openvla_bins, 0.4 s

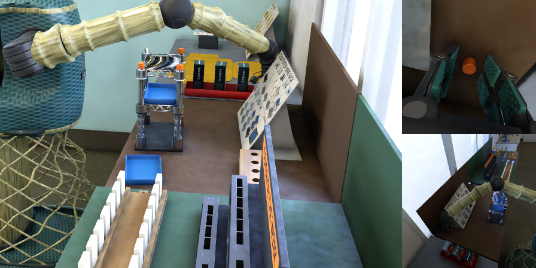R 297 -118 2256, 18 91 37, 3 -38 93, 40. Base. Camera 753, 5 -93 -38

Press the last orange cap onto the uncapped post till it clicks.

128 128 128 128 128 128 5 128 128 128
